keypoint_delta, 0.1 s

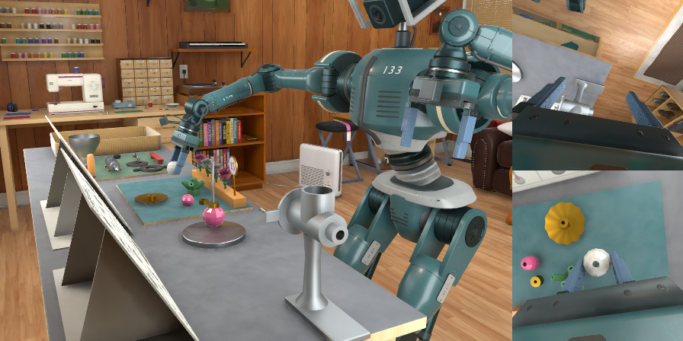R -264 385 1539, -35 92 -19, -50 -1 87, 45. L 319 178 880, -17 98 -10, 51 0 -86, 110. Base. Camera 467, 0 25 97, 100 0 0

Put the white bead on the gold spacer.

R514460461507500502506500478 L500500500 B500500500
